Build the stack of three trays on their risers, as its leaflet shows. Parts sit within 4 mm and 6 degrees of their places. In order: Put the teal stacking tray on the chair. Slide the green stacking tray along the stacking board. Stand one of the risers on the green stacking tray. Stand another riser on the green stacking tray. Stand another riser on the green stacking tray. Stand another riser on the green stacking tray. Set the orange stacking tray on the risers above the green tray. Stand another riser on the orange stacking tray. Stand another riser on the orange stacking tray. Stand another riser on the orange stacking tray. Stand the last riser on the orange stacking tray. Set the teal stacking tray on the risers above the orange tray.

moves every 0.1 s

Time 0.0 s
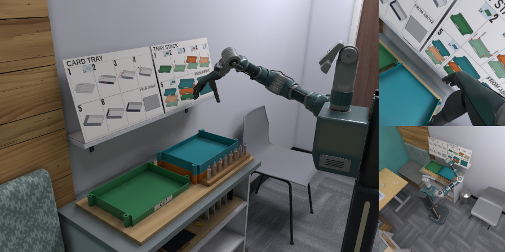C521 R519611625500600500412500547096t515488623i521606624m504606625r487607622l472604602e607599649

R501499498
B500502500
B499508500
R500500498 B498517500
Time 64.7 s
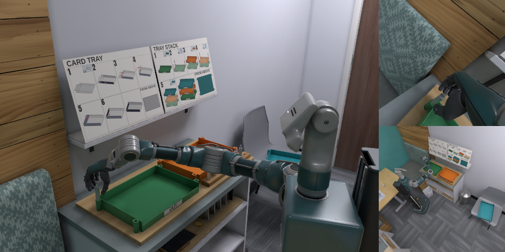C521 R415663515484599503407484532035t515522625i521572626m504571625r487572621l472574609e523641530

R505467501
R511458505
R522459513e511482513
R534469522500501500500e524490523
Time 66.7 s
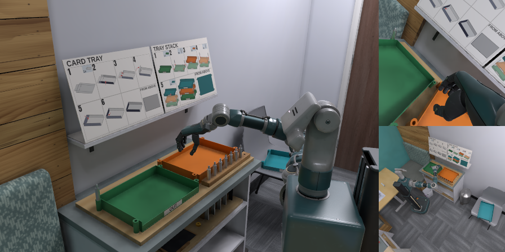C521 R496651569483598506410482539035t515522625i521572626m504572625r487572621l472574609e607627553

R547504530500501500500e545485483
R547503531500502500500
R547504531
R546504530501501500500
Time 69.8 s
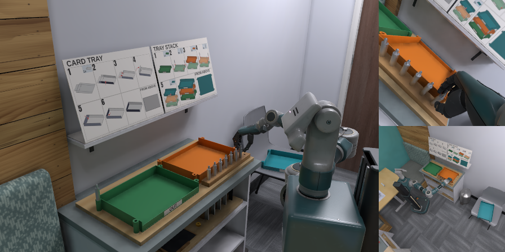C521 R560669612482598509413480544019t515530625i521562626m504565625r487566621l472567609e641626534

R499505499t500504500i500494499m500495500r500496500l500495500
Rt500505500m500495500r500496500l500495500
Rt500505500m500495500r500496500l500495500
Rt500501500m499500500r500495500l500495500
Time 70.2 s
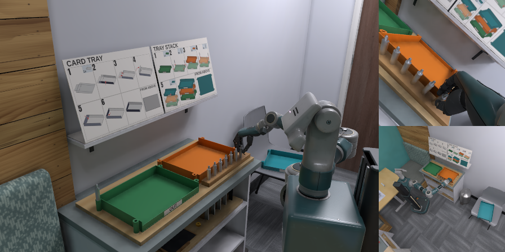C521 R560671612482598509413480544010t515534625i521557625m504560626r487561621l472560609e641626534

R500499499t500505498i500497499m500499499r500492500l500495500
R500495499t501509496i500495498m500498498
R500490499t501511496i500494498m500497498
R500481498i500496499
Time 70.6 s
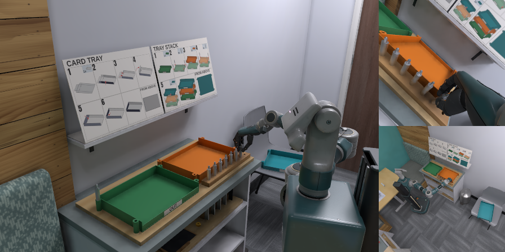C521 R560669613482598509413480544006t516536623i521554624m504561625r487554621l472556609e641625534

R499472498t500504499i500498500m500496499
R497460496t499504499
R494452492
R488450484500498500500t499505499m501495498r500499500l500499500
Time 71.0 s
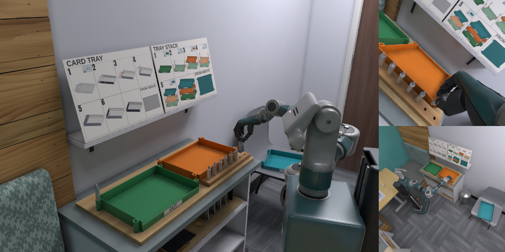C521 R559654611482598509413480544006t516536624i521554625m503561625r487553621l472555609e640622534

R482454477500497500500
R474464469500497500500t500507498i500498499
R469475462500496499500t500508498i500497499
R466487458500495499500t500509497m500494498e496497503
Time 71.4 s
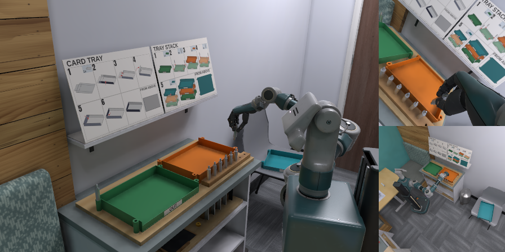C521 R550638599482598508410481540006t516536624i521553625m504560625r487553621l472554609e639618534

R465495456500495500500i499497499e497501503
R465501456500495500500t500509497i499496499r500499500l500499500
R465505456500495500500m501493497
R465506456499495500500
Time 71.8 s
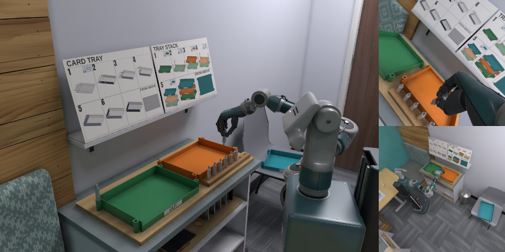C521 R535638582483598507408481534005t516537624i521553625m503560626r487552621l472554609e637617536

R464506456499495500500
R465506456500495500500
R465506456500495500500
R465505456500495500500
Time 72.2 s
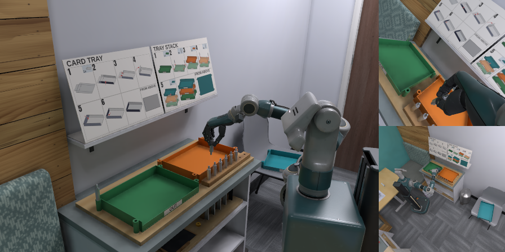C521 R522641566482598506406482528005t516537624i521553625m504560625r487552621l472554609e631616540

R465506455500495500500
R465506455500495500500
R465506456499495500500
R465506456499495500500
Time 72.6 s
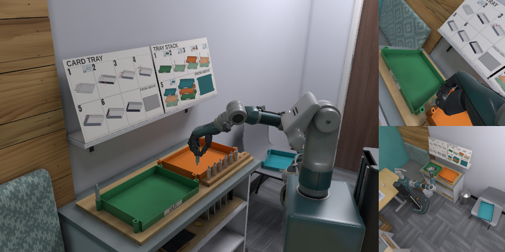C521 R506644546483598504404482521005t516537624i521553625m504560625r487552621l472554609e617620549

R465506456500495500500
R465505455500495500500
R465505455500495500500
R465505456500496500500e437527505
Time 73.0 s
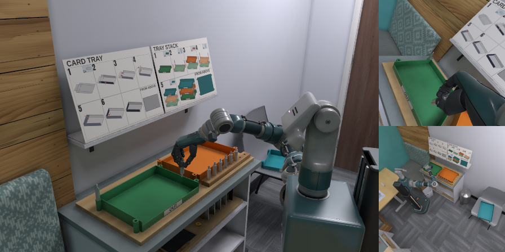C521 R493646530483598502403482515005t516537624i521553625m504560625r487552621l472554609e593633556

R466506456500496499500e437521499
R466505455500495500500t499509497m500492497e440517494
R466506455500495500500e443514490
R466506456500495500500e445513486
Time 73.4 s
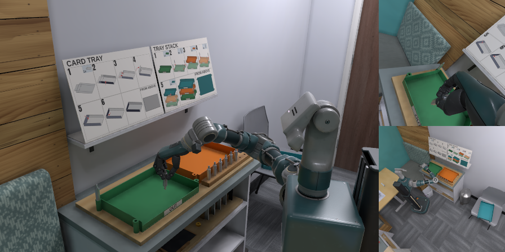C521 R476649510483599501402483507005t515536624i521553625m503560625r487552621l472554609e567641554

R466506456500495500500
R468506457500495500500
R469505459500496500500
R474505465500496500500
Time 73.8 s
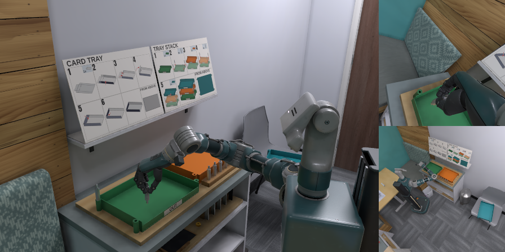C521 R462651492484599500401484501005t515536624i521552625m503560625r487552621l472554609e545645546

R479506471
R486509481500498501500
R493512489
R498509496
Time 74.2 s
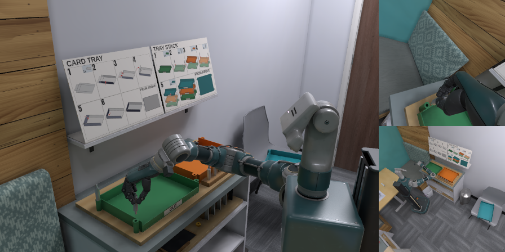C521 R455655484484599499401484498005t515536624i521552625m503560625r487552621l472554609e537647541

hold
hold
Rt498509498
hold
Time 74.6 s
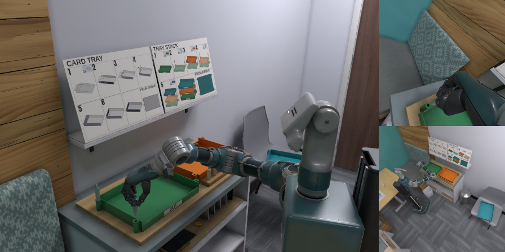C521 R455656484484599499401484498005t515536624i521552625m503560625r487552621l472554609e537648541

hold
R501500499i500498499m501494497
R502500499t499507498i500499500m501495498
Rt499506498i500500499
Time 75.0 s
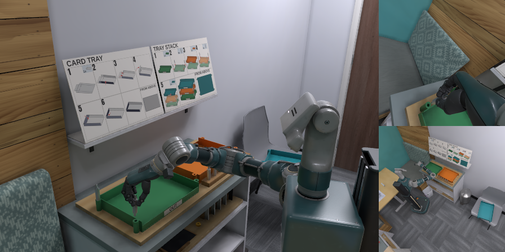C521 R455657484484599499401484498005t515536625i521552625m503560625r487552621l472554609e538648541

Rt499505498i499500500m501495498
Rm501496498
Rt499506498m501494498
R500500498501500499500t500509497i500498499m500493497
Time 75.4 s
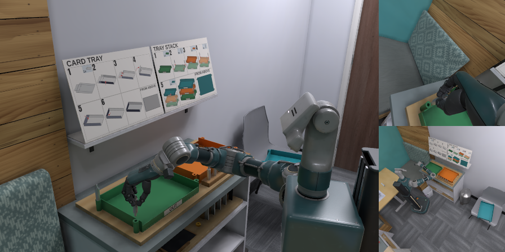C521 R455657484484599499401484498006t514536624i520553625m504560626r487552621l472554609e538648541

R500503497502500498500m500493497
R499505496503500497500t500510497i500498499r500499500l500499500
R499505496503500496500i500497499m501492497
R499506497t500510497
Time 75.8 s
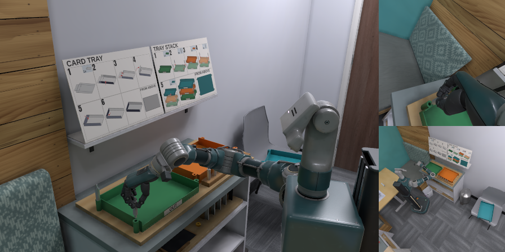C521 R455658483488599503401488497005t515536624i520552624m504560626r487551621l472553609e535647539

R500507497501500499500
R501509498
R501509498
R501509499
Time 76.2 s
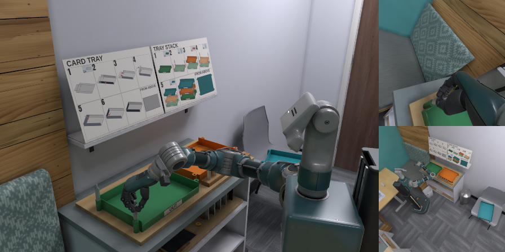C521 R454662482489599503401489497005t515536624i521552624m504560626r487551621l472553609e535649539

R501508499
R501506499
hold
hold
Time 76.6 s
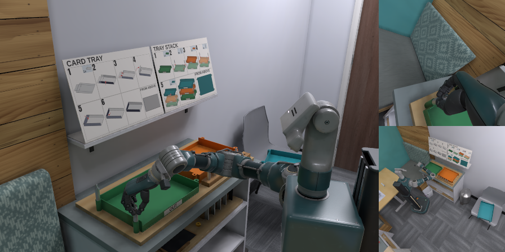C521 R455664483489599503401489497005t515536624i521552624m504560626r487551621l472553609e536650539

R500500499500500499500t500507498i500499500m500494498
Rt500502499m500498499
Rt500499500i500501500m500501500r500501500l500501500
R501500499t500499500r500502500l500502500
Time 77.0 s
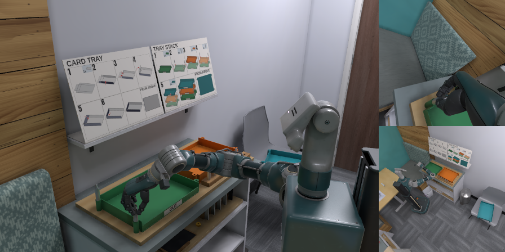C521 R454664483490599503401490497006t515535624i521552625m504561626r487551621l472553609e536650539

Rt500498500i500503500m500502500r500503500l500503500
Rt500498500i500503500m500502500r500503500l500503500
Rt500494500i500509500m500506500r500507500l500506500
Rt500490500i500514501m500510500r500517500l500516500
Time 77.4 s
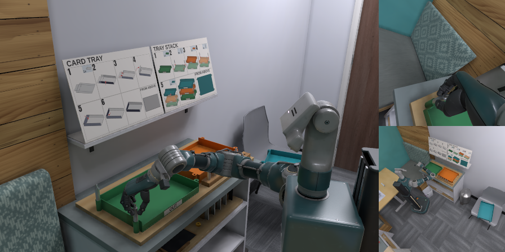C521 R455665483490599503401490497013t515532624i521556625m504564626r487555621l473557609e536650539

Rt500490500i500514501l500515500
Rm500504500r500512500l500511500
Ri500504500l500506500
Ri500502500m500500499
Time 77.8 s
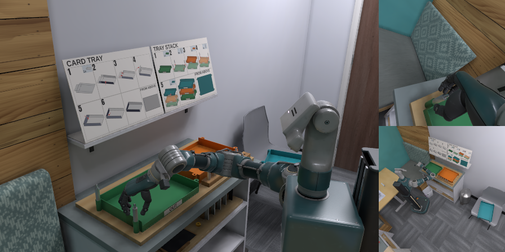C521 R455665483490599503401490497033t514523624i521570625m504571626r487571621l473573609e536650539

hold
hold
R501497499
R501487499
R502474501e497484502
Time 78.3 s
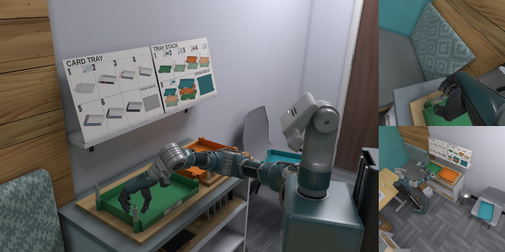C521 R455661483489599503401490497034t514522624i521571625m504572625r487572621l473574609e536649539

R508462507500501501500
R515458517500502501500
R525468528500503501500
R532483538500505500500
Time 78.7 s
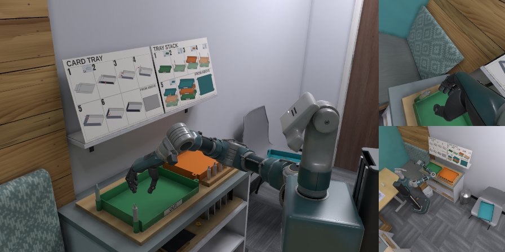C521 R462647492488599503401488500034t514522624i521571625m504572625r487572621l473574609e539642543

R536495543500505500500
R536500543500505501500
R536503543500505501500
R537503543500506501500
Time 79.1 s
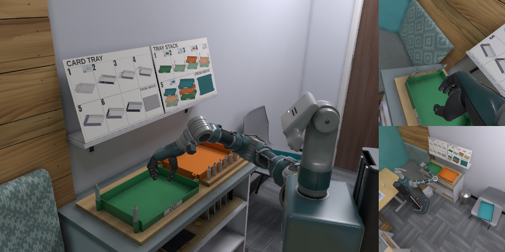C521 R477647510487599504401487508034t514522624i521571625m504572625r487572621l473574609e561641553

R537503543500506500500
R537503543500505500500
R536503543500505501500
R536502544501505501500
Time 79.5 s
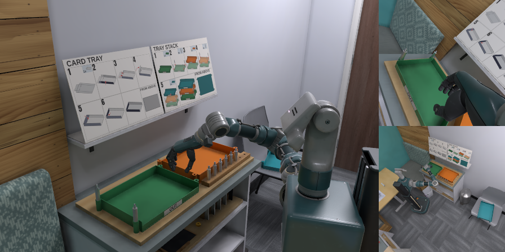C521 R492649529486599505402486516034t514522624i521571625m504572625r487572621l473574609e590634556

R536502543501505501500
R536502543500505501500e566464481
R537503544500506501500e557470477
R537502544500506501500e550475475
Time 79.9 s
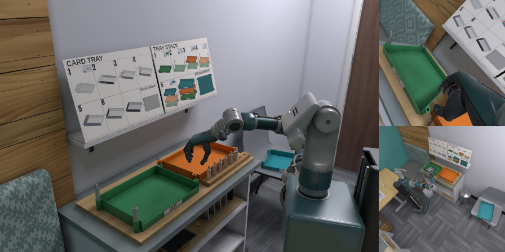C521 R507650547485599506404484523034t514522624i521571625m504572625r487572621l473574609e617620549

R536502544500505501500
R536503544500505501500
R536503544500506501500
R537503543500506501500
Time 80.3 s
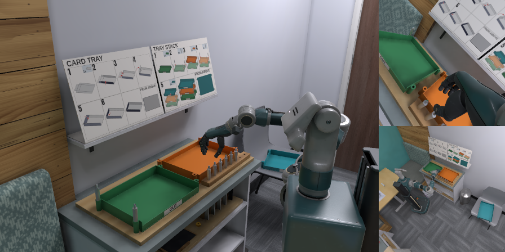C521 R523652566484599507406483531034t514522624i521571625m504572625r487572621l473574609e632613539

R536503543500505501500
R536503544500505500500
R536503544500505500500
R535503543500505500500
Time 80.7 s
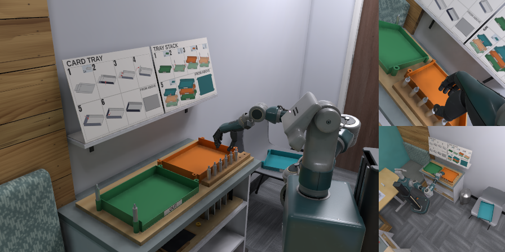C521 R536653582484598507409482537034t514522624i521571625m504572625r487572621l473574609e639613533

R534503541500505501500
R532503539500505501500
R528506534501505500500
R523510527501504500500
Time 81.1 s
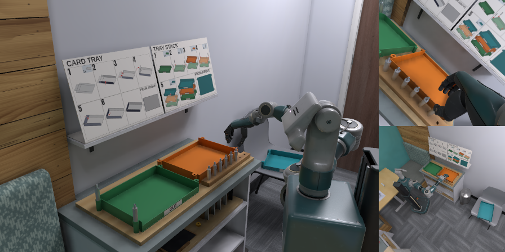C521 R551655600483598509412481543034t514522624i521571625m504572625r487572621l473574609e642617532

R514514516
R506516507500501500500
R501511502
hold
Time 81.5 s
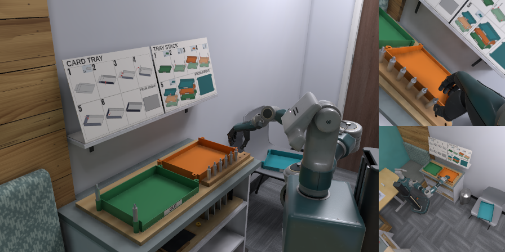C521 R554661604483598509413481545034t514522624i521571625m504572625r487572621l473574609e642619532

hold
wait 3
R498500498
hold
hold
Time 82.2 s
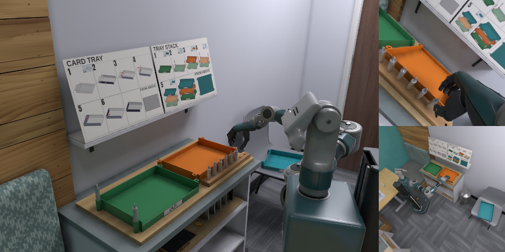C521 R553661604483598509413481545034t514522624i521571625m504572625r487572621l473574609e642619532

hold
R500499499e499510503
Re500519503
Re499524504
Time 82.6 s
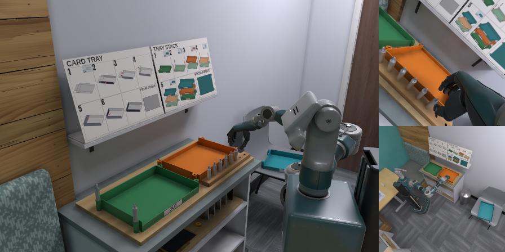C521 R553660604483598509413481545034t514522624i521571625m504572625r487572621l473574609e642622532

Re498526504
Re497524504
hold
Re494524503
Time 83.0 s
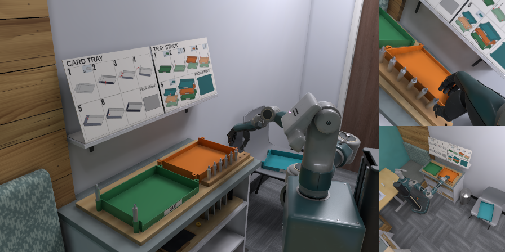C521 R553661604483598509413481545034t514522624i521571625m504572625r487572621l473574609e641631533

R499500499e493531504
Re491528505
R500501499e491525504
Re491524503
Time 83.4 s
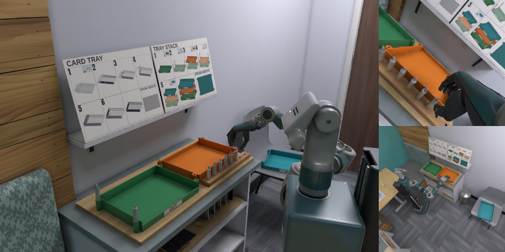C521 R553661604483598509413481545034t514522624i521571625m504572625r487572621l473574609e639642535

Re490522503
Re489521503
Re490517503
hold
